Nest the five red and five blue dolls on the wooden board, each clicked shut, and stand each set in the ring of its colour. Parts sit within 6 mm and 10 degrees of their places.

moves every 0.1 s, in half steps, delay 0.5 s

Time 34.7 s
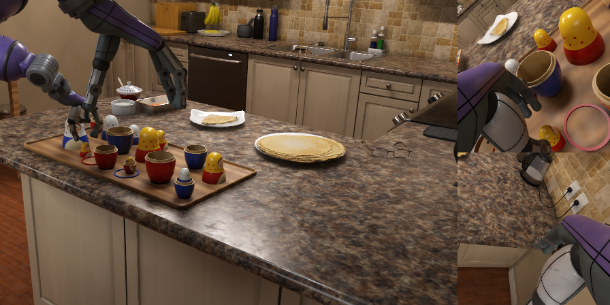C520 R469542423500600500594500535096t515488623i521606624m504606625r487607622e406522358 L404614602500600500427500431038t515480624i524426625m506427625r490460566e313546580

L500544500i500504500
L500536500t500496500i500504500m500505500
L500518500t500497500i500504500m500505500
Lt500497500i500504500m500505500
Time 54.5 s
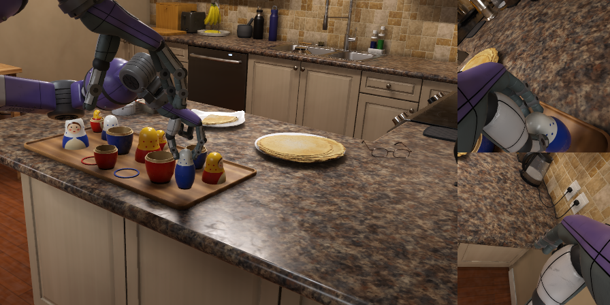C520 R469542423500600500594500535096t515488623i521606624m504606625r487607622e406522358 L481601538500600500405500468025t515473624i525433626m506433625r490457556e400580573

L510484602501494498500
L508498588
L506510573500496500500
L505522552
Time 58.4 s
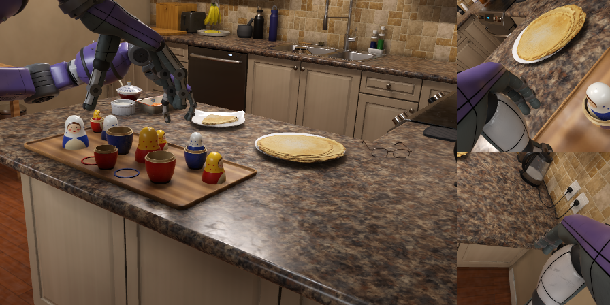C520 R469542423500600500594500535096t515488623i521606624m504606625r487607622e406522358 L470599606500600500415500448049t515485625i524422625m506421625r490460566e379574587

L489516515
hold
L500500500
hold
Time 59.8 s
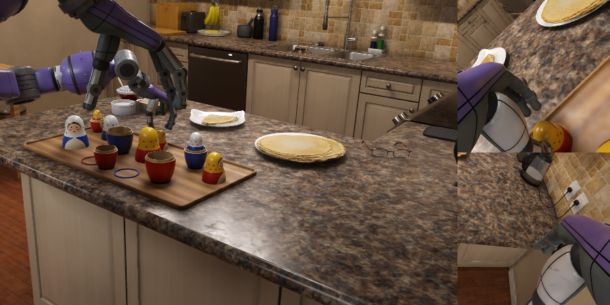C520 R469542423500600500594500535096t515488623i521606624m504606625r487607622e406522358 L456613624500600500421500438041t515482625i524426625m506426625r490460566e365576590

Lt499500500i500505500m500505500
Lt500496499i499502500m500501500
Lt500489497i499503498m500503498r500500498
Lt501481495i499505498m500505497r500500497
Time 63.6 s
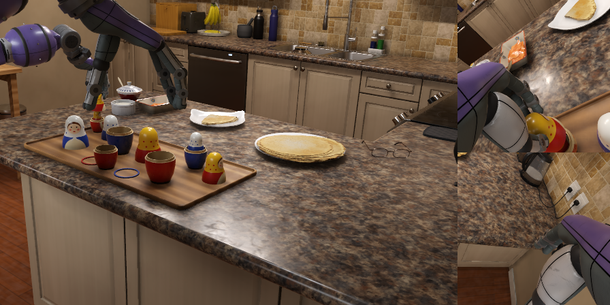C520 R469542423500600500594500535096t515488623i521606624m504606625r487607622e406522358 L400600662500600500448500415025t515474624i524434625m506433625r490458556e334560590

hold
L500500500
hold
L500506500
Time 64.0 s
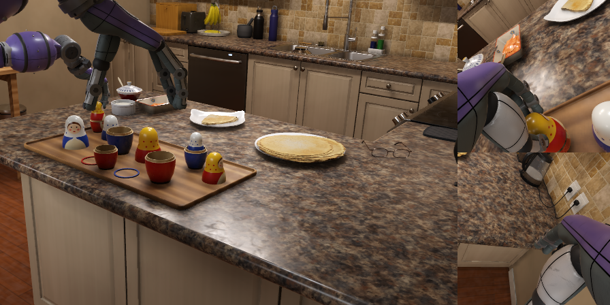C520 R469542423500600500594500535096t515488623i521606624m504606625r487607622e406522358 L400607662500600500448500415025t515474624i524434625m506433625r490458556e333560590

L500510500
L500510500
L500510500
L500510500
hold
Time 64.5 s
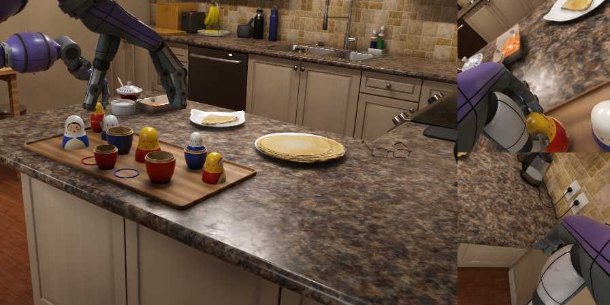C520 R469542423500600500594500535096t515488623i521606624m504606625r487607622e406522358 L400607662500600500448500415025t516474624i524434625m506433625r490457555e333560590

hold
L502502501
L502494501
L502474501
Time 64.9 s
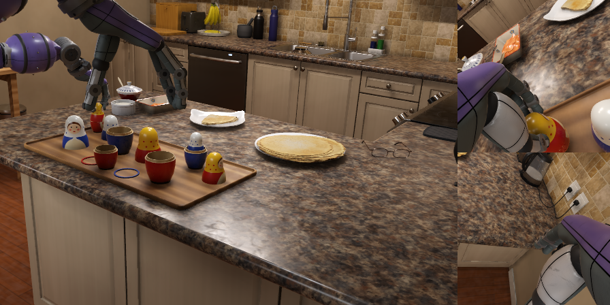C520 R469542422500600500594500535096t515488623i521606624m504606625r487607622e406522358 L400608662500600500448500415025t516474624i524434625m506433625r490457555e333560590

L501450498
L502432486500504500500
L507422471500508500500
L514420448500512500500
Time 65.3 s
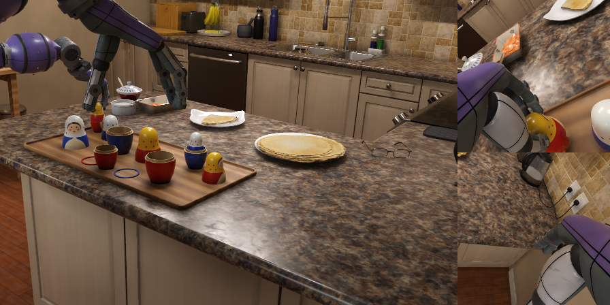C520 R469542423500600500594500535096t515488623i521606624m504606625r487607622e406522358 L400608662500600500448500415025t516474624i524434625m506433625r490457555e333560590

L522430425500518500500
L528452406500522500500
L531474396500524500500
L532488393498526499500
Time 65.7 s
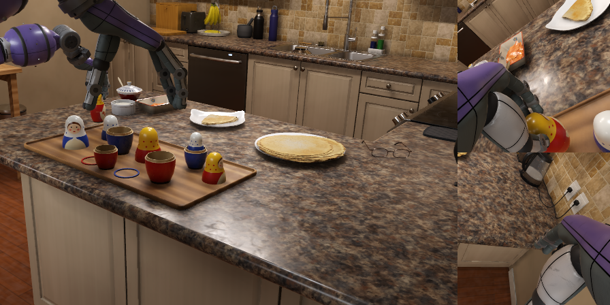C520 R469542423500600500594500535096t515488623i521606624m504606625r487607622e406522358 L401596660500600500446500416025t516474624i524434625m506433625r490457555e333559590

L533494391498528499500
L530498392497528501500e483494493
L530500392497526501500e494502498
L532502393498526499500e502502501
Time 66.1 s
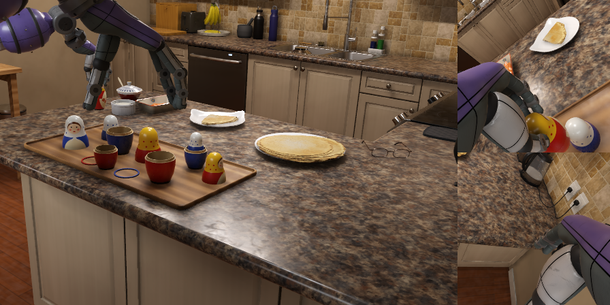C520 R469542423500600500594500535096t515488623i521606624m504606625r487607622e406522358 L406583643500600501435501424025t516474624i524434625m506433625r490457555e328554588

L533506391498526499500e503506503
L532512393498526499500t500485496
L531516395498528499500
L528524404497524501500
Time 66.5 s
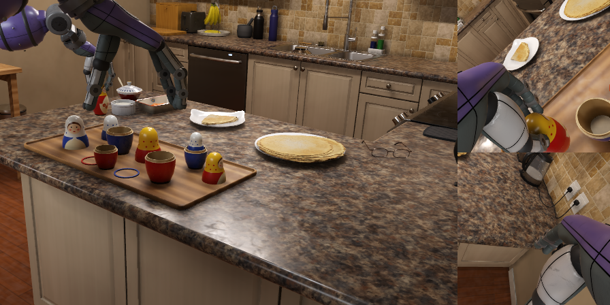C520 R469542423500600500594500535096t515488623i521606624m504606625r487607622e406522358 L412582619499600501421500439025t516474624i524434625m506433625r490457555e323551586

L525528422498520499500
L517530447498514499500
L508530467498508499500
L503518484
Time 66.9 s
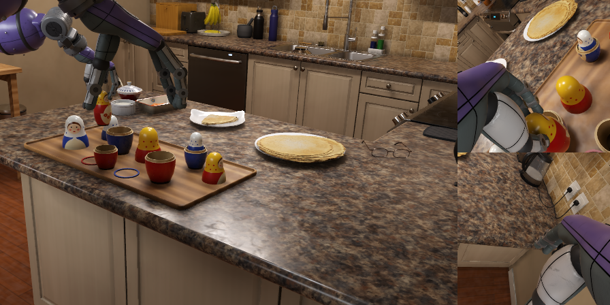C520 R469542423500600500594500535096t515488623i521606624m504606625r487607622e406522358 L419583596500600501411500455025t516474624i524434625m506433625r490457555e323552586

L501506496
hold
hold
hold
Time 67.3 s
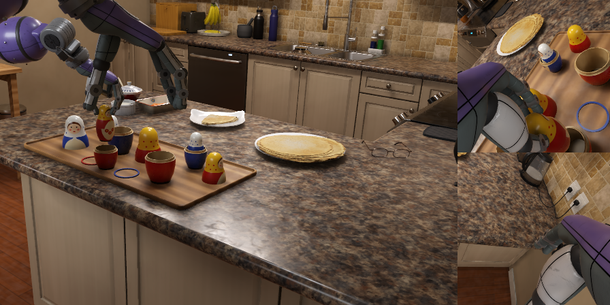C520 R469542423500600500594500535096t515488623i521606624m504606625r487607622e406522358 L424589581500600500406500467025t516474624i524434625m506433625r490457555e328555588

L500522500
L500546500
L500566500
L500570500
L500552500
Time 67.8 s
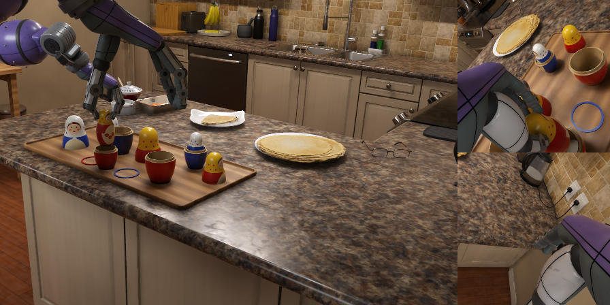C520 R469542423500600500594500535096t515488623i521606624m504606625r487607622e406522358 L424591580500600500405500468025t516474624i524434625m506433625r490457555e328555588

L500526500
hold
L500502500
hold
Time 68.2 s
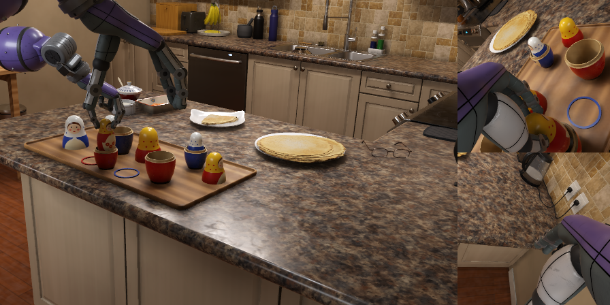C520 R469542423500600500594500535096t515488623i521606624m504606625r487607622e406522358 L424600580500600500405500468025t516474624i524434625m506433625r490457555e327554588

hold
L500502500t500492498i499504499m500504499
Lt501500500i500501500m500501500
Lt500501500i500499500m500499500
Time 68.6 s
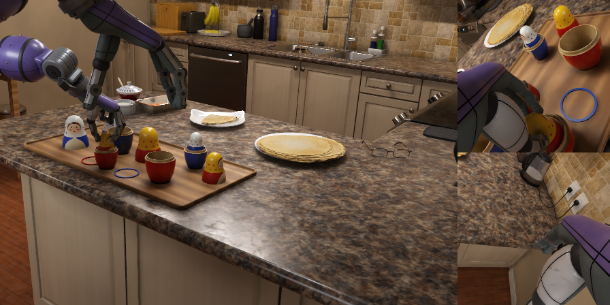C520 R469542423500600500594500535096t515488623i521606624m504606625r487607622e406522358 L424607580500600500405500468025t516474624i524434625m506433625r490457555e327555588

L500498500t500501500i500498500m500498500
L500480500t500501500i500497500m500497500
L500462500t500502500i500497500m500497500
L499452504t500508500i500491500m500492500r500502504
L499448510500498500500t500513500i500486500m500487500r500501505
L497454530500494500500r500501505
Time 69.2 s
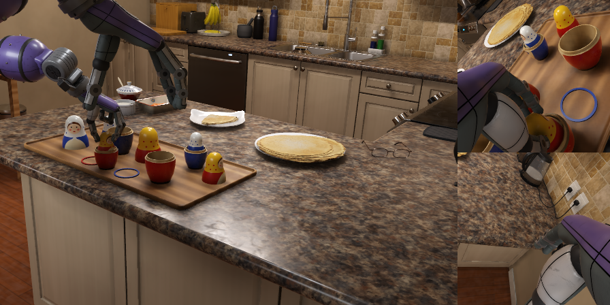C520 R469542423500600500594500535096t515488623i521606624m504606625r487607622e406522358 L424607580500600500405500468027t516476624i524434625m506433625r490457555e327555588

L492464552500488500500r500501506
L488472578500482500500r500501505
L486482596500478500500r500501504
L485492606500476500500r500500502
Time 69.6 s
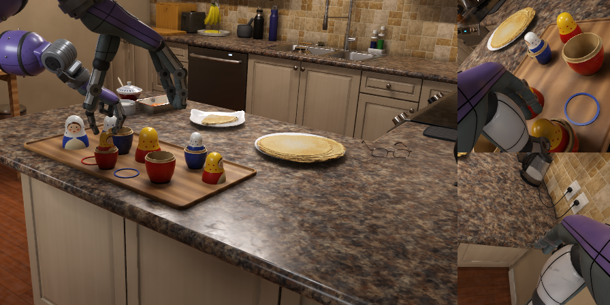C520 R469542423500600500594500535096t515488623i521606624m504606625r487607622e406522358 L424600580500600500405500468035t516478624i524429625m506428625r490458556e327554588

L485500608500476500500
L484506610502474501500
L483512608502474501500r500500501
L485518608502474501500
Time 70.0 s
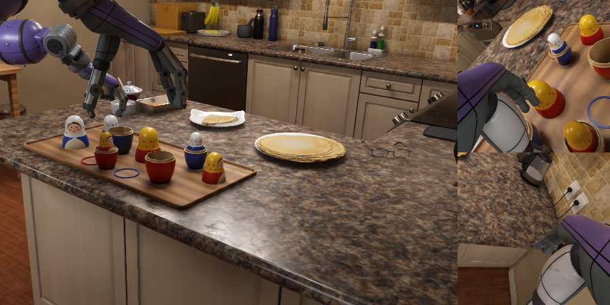C520 R469542423500600500594500535096t515488623i521606624m504606625r487607622e406522358 L422592591500600500408500460057t516489624i524417625m506417625r490459564e325553587

L485524606502476501500
L486538596502478501500
L489548580502482501500
L493548556502486501500
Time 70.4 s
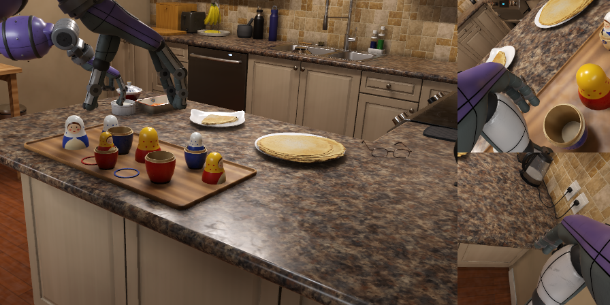C520 R469542423500600500594500535096t515488623i521606624m504606625r487607622e406522358 L419591615500600499417500444057t515490624i524417625m506417625r490459565e325552587

L496542532502492501500
L498524514
hold
hold
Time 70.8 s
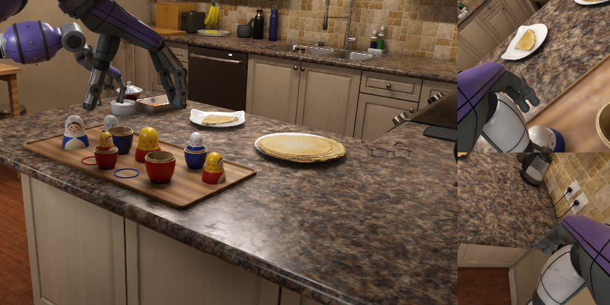C520 R469542423500600500594500535096t515488623i521606624m504606625r487607622e406522358 L415597637500600499429499430057t515490624i524417625m506417625r490460566e330557589

hold
L500514500t500497500i500503500m500502500
L501528498t500494500i500505500m500505500
L501538498
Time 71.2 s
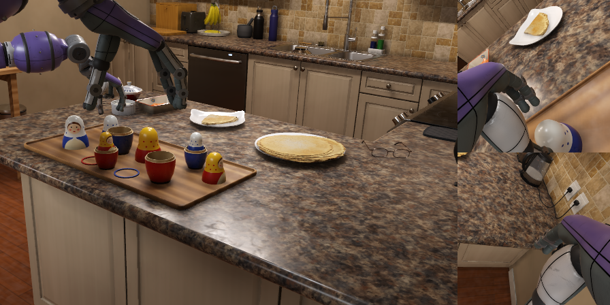C520 R469542423500600500594500535096t515488623i521606624m504606625r487607622e406522358 L414605646500600500434499425057t515490624i524417625m506417625r490460566e333560590

L500542500t499495500i500505500m500505500
L500530500t499496500i500505500m500505500
L500516500t500496500i500505500
L500506500t500496500i500505500m500504500
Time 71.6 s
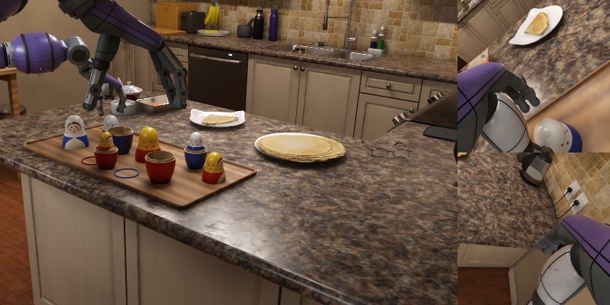C520 R469542423500600500594500535096t515488623i521606624m504606625r487607622e406522358 L414607646500600500434500425055t516488624i524419625m506418625r490460566e333560590

Lt500496500i500505500m500504500
Lt500499500i500505500m500504500
Lt500498500i499501500m501500500
Lt501490498i499503499m500502499r500500498
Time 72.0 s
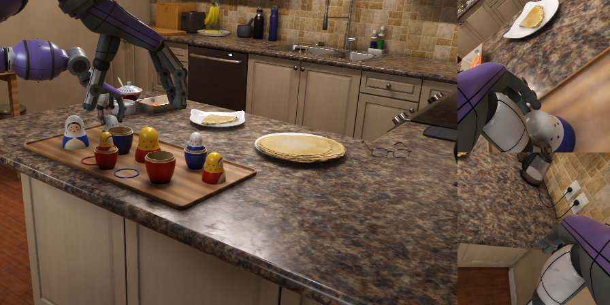C520 R469542423500600500594500535096t515488623i521606624m504606625r487607622e406522358 L414614646500600500434500425042t515482624i524425625m506425625r490460566e333561590

Lt502483496i499505498m500505498r500500497
Lt502482496i499508498m500507498
Li499509499m500509498r500500497
L500494500t501484497r500500497
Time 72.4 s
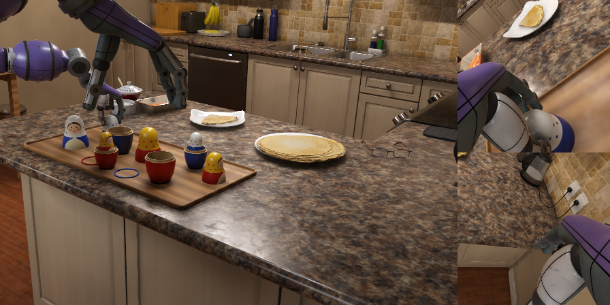C520 R469542423500600500594500535096t515488623i521606624m504606625r487607622e406522358 L414615646500600500434500425038t515481625i524429626m506428625r490460566e333561590

L503476499i499509498
L508458494i499509498r500499497
L523446482500502500500
L540438467500506500500
L557440451500508500500r500499497
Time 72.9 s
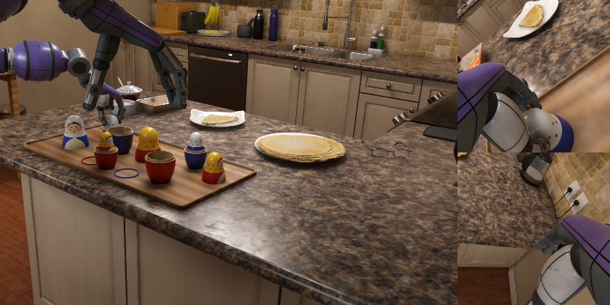C520 R469542423500600500594500535096t515488623i521606624m504606625r487607622e406522358 L414615646500600500434500425035t515478624i524428625m506427625r490459563e333561590

L571448441500510500500e548518509
L579454435500512500500
L582456432500512500500
L583460430500512500500
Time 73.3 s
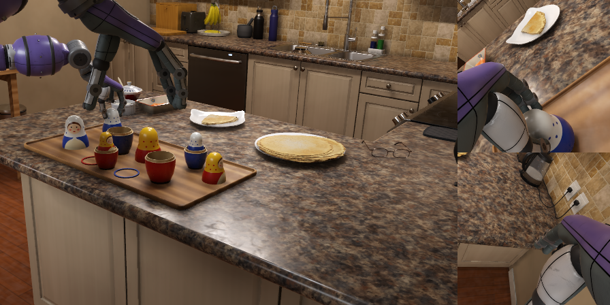C520 R469542423500600500594500535096t515488623i521606624m504606625r487607622e406522358 L416607644500600500433500426035t515479624i524429625m506428625r490459559e334561590

L581462431500512500500
L581466431500512500500
L582470434498510499500
L582472432498510499500
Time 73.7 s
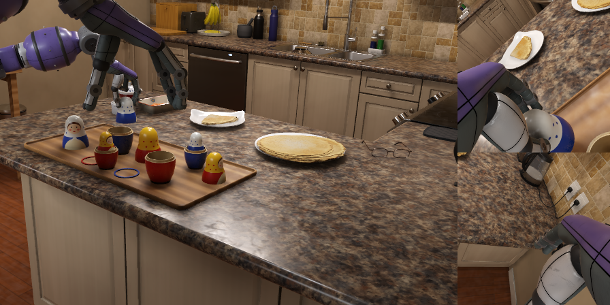C520 R469542423500600500594500535096t515488623i521606624m504606625r487607622e406522358 L431595632500600500428500431035t515479624i524429625m506428625r490458557e344564592

L582476432500512500500
L582482432502512501500e577490476
L580488433500512500500
L577496434501512498500
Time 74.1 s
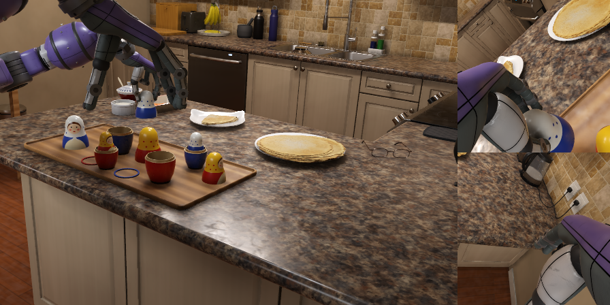C520 R469542423500600500594500535096t515488623i521606624m504606625r487607622e406522358 L449587617500600500422500437035t515479624i524429625m506428625r490458556e361568591

L572506439501510498500
L557512451500508500500
L542518465500506500500
L523524480
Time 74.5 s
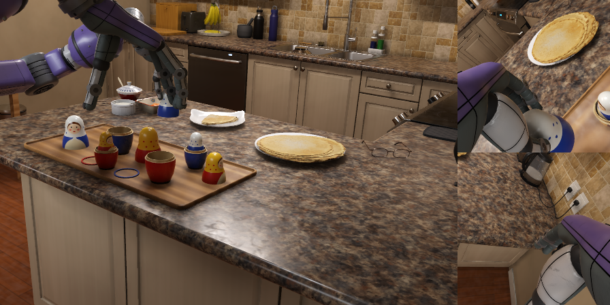C520 R469542423500600500594500535096t515488623i521606624m504606625r487607622e406522358 L467581602499600500417500444035t515479624i524429625m506428625r490458556e379567587

L509528492
L503518499
hold
hold
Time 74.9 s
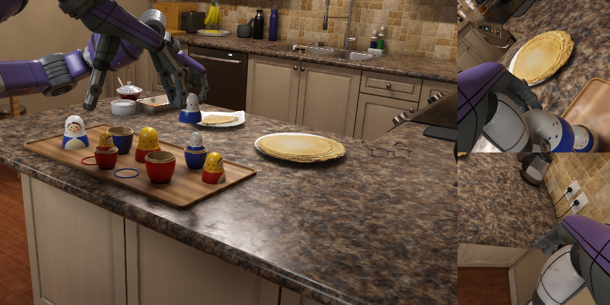C520 R470542423500600500594500535096t515488623i521606624m504606625r487607622e406522358 L482582589499600500413500451035t515479624i524429625m506428625r490458556e393566581

L498520499
L501540498
L500556500
L500560500
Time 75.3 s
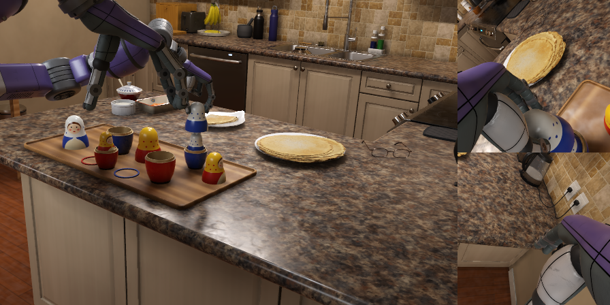C520 R469542423500600500594500535096t515488623i521606624m504606625r487607622e406522358 L485587586500600500412500452035t515479624i524429625m506428625r490458556e395569579

L500548500
L501526498e492506504
L500510500
hold
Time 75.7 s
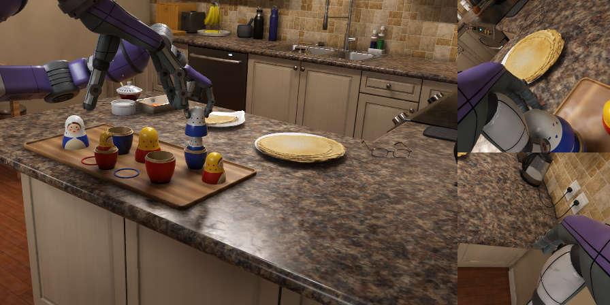C520 R469542423500600500594500535096t515488623i521606624m504606625r487607622e406522358 L485591586500600500412500452035t515479624i524429625m506428625r490458556e394571579

hold
hold
L500496500
L500490500
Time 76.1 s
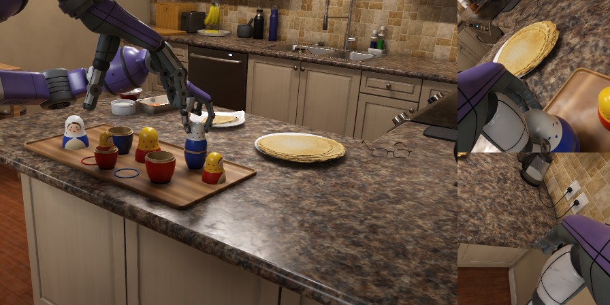C520 R469542423500600500594500535096t515488623i521606624m504606625r487607622e406522358 L486601586500600500412500452035t515479624i524429625m506428625r490458556e392575580

L500490500
hold
hold
hold
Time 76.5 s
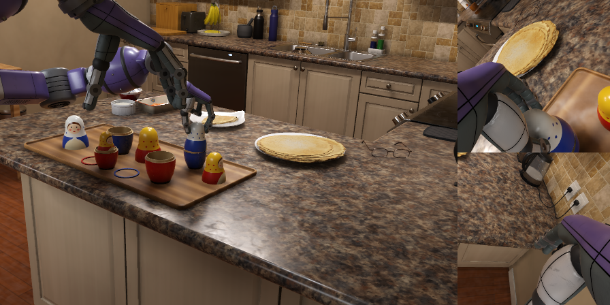C520 R469542423500600500594500535096t515488623i521606624m504606625r487607622e406522358 L485601586500600500412500452035t515479624i524429625m506428625r490458556e392575580

hold
hold
L499508502
L499514502
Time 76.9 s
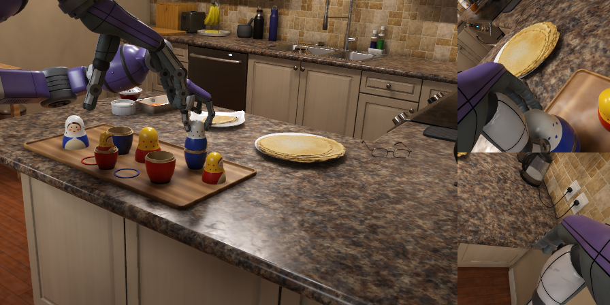C520 R469542423500600500594500535096t515488623i521606624m504606625r487607622e406522358 L485599586500600500412500452035t515479624i524429625m506428625r490458556e393574580

L500512500
hold
hold
hold
L500504500
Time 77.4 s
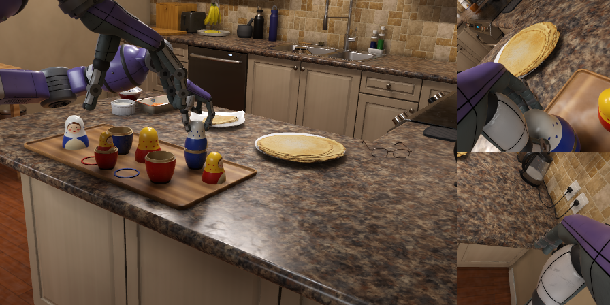C520 R469542423500600500594500535096t515488623i521606624m504606625r487607622e406522358 L485600586500600500412500452035t515479624i524429625m506428625r490458556e392575580

L500508500
L500510500
L500512500
hold
L501510503
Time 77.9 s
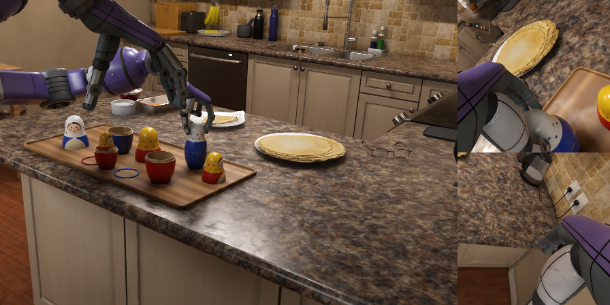C520 R469542423500600500594500535096t515488623i521606624m504606625r487607622e406522358 L485601586500600500412500452035t515479624i524429625m506428625r490458556e392575580

hold
hold
L500504500
L499494502
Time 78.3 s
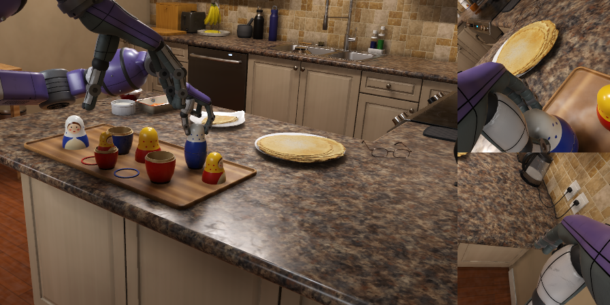C520 R469542422500600500594500535096t515488623i521606624m504606625r487607622e406522358 L485602586500600500412500452035t515479624i524430625m506428625r490458556e392576580

L497474503t503483496i499507498m499508497r500499499
L487450507
L464432516500496500500
L441422527500492500500
L424420535500490500500
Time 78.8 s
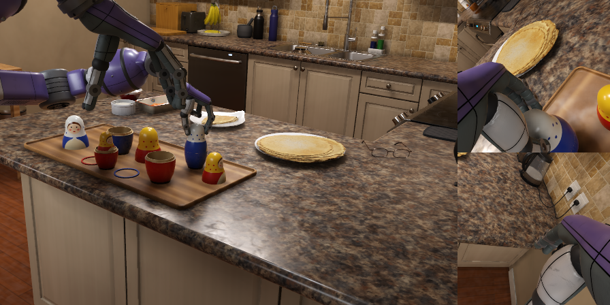C520 R469542423500600500594500535096t515488623i521606624m504606625r487607622e406522358 L485602586500600500412500452035t515479624i524430625m506428625r490458556e392576580

L420430535500490500500
L416432539500490500500t500483497
L417440537499490502500e445470522
L417456537499488502500e439476521
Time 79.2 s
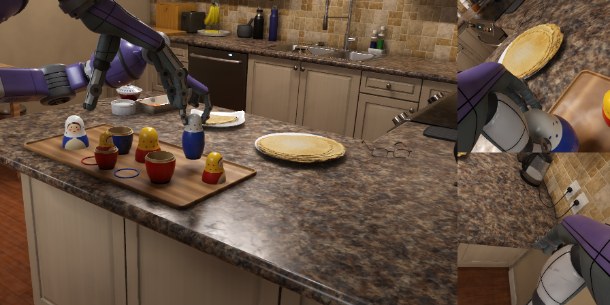C520 R470542423500600500594500535096t515488623i521606624m504606625r487607622e406522358 L482593588500600500413500451035t516479624i524429625m505429625r490457556e391572581

L416476539500488500500e431490518
L416502539500490500500e417500516
L419520537497490501500e412498512
L419534537497490501500
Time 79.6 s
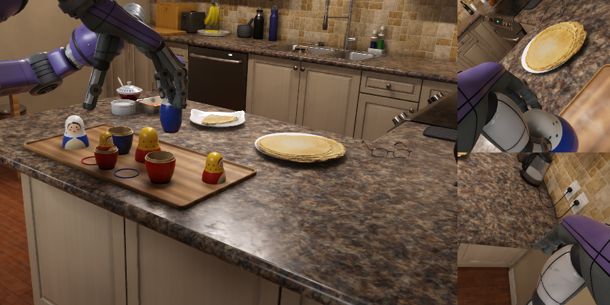C520 R469542423500600500594500535096t515488623i521606624m504606625r487607622e406522358 L465577596501600501417501444035t516479624i524429625m505429625r490457556e379566587

L424540535500490500500
L438540529500492500500t500483496
L463532518500494500500
L485518508
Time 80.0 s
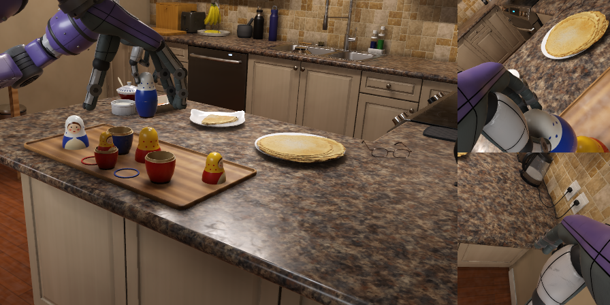C520 R469542423500600500594500535096t515488623i521606624m504606625r487607622e406522358 L446571604501600501422501438035t516479625i524429625m505429625r490457556e363564591

L497506503499500502500
L500500500
hold
hold
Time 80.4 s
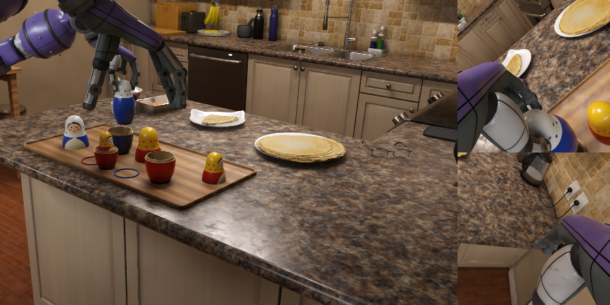C520 R469542423500600500594500535096t515488623i521606624m504606625r487607622e406522358 L430579611501600500427500432035t516479625i524429625m505429625r490457556e343562592

hold
L499516497
L497534497
L499550497
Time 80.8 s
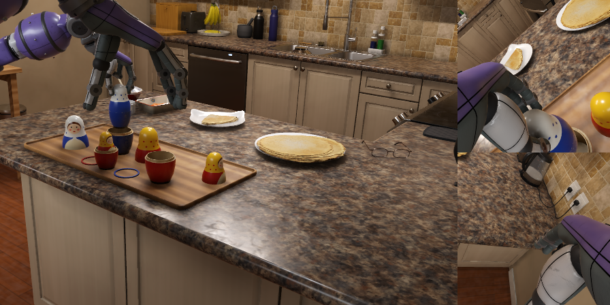C520 R469542423500600500594500535096t515488623i521606624m504606625r487607622e406522358 L428582612500600500427500431035t515479625i524429625m505428625r490457556e340561591

L501556498
L500560500
L500556500
L498540499
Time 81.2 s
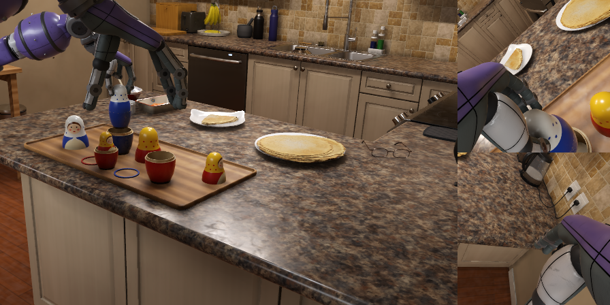C520 R469542423500600500594500535096t515488623i521606624m504606625r487607622e406522358 L428583612500600500427500431035t515479625i524429625m505428625r490457556e339561591

L498522499
L500508500
hold
hold
